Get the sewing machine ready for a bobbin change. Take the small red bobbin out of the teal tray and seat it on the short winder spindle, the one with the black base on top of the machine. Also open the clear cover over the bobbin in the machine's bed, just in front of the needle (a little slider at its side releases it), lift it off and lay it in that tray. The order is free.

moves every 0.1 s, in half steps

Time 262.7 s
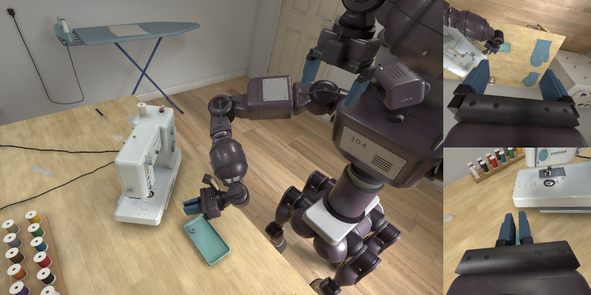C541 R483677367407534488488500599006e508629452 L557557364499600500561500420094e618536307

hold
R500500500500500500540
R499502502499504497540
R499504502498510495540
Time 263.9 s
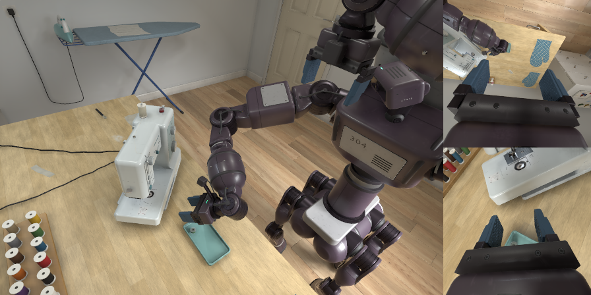C541 R483682371418551526534506594060e511637443 L557557364499600500561500420094e618536307

R501514507495534485500
R503514508493534486500
R503514508493536486500
R501514507493536486500e507508477
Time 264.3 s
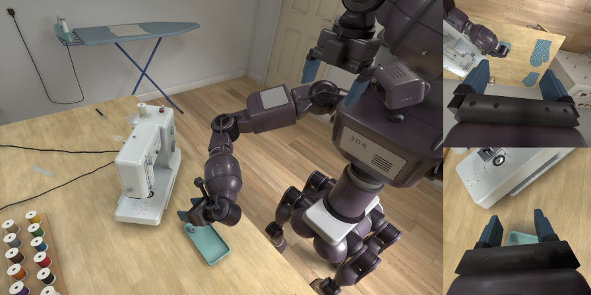C541 R483685372433561543558505581060e513641439 L557557364499600500561500420094e618536307

R502514505494534487500e500490474
R502510505494534487500e493476475
R504510506494532487500e494476478
R503510503494528489500e496482483
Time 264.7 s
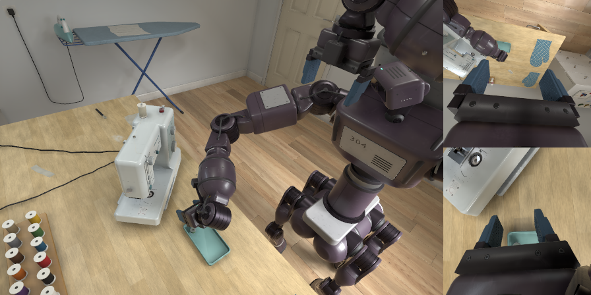C541 R484688373451568555576502565060e512638434 L557557364499600500561500420094e618536307

R503508503495522491500e498488488
R504506501497516492500e499494491
R502504501498510495500
hold
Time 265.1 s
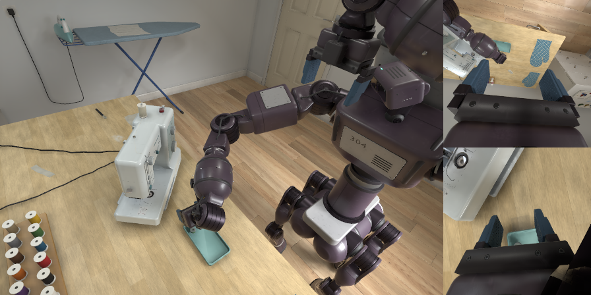C541 R484689374460571558582500557060e512636431 L557557364499600500561500420094e618536307

hold
R499502502500498500500
R495514507500494500500e495490507
R492526514498492499500e493486512
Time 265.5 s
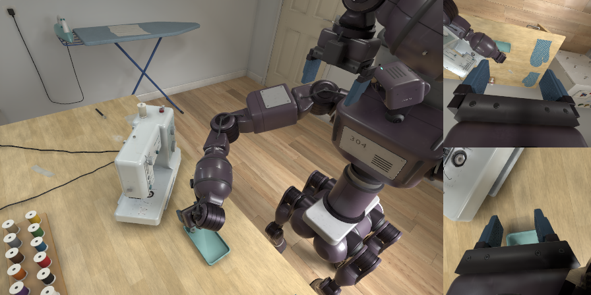C541 R484691375458571557581500559060e512636432 L557557364499600500561500420094e618536307

R490528515498492499500e494490515
R492528514498494499500
R497524507
R499520502
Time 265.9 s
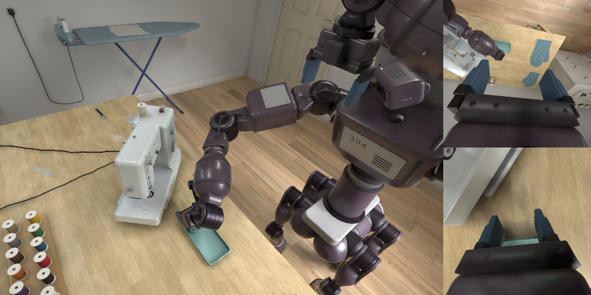C541 R483696377457572555579500562060e511635434 L557557364499600500561500420094e618536307

R498514499
R500514500
hold
R500504500
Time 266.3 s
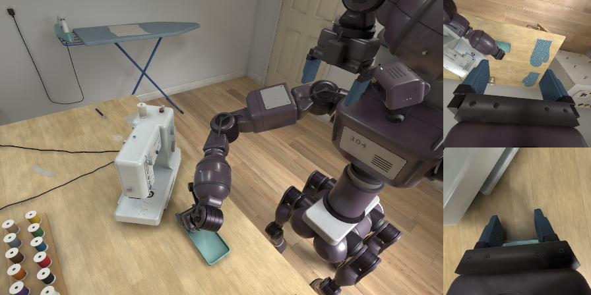C541 R483698377457572555579500562060e512637434 L557557364499600500561500420094e618536307

hold
R500502500500498500496
hold
R500500500500500500500
hold
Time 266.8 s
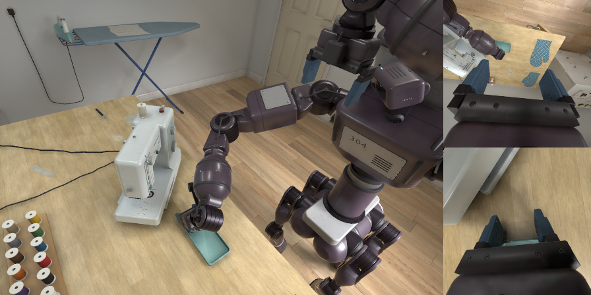C541 R483698377457572555578500562056e512637434 L557557364499600500561500420094e618536307

hold
R500500500500500500496
hold
R498500499500500500496
